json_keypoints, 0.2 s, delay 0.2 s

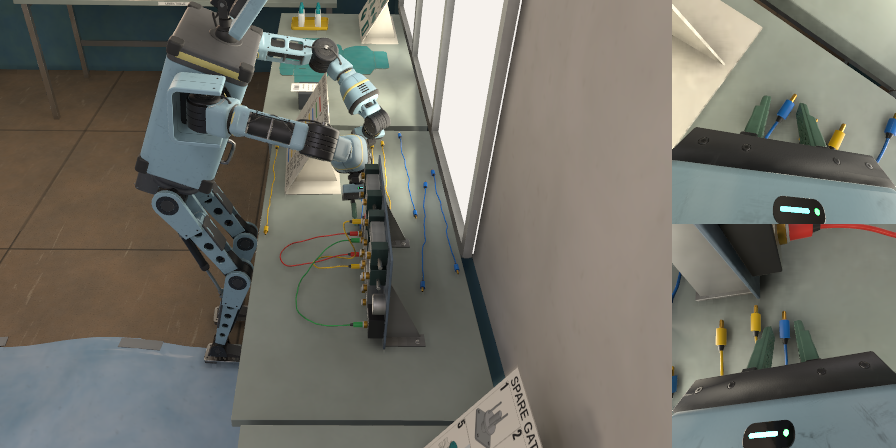R 505 -245 16, 7 -64 -76, -99 -11 0, 29. L 521 259 16, -23 61 -76, 93 36 0, 37. Base. Camera 392 -1839 1218, 2 80 -61, 100 -1 1
{"right": {"points": [496.0, -167.8, 107.1, 529.4, -242.3, 15.8, 480.5, -247.7, 15.6]}, "left": {"points": [548.8, 185.6, 106.6, 547.4, 269.0, 15.8, 494.1, 248.3, 15.6]}, "base": [0.0, 0.0, 0.000]}

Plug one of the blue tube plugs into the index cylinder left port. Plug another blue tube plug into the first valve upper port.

{"right": {"points": [495.9, -168.0, 106.3, 516.4, -243.8, 14.8, 493.6, -246.3, 14.6]}, "left": {"points": [549.8, 185.6, 104.6, 532.5, 262.8, 13.7, 511.0, 254.5, 13.6]}, "base": [0.1, 0.0, 0.000]}
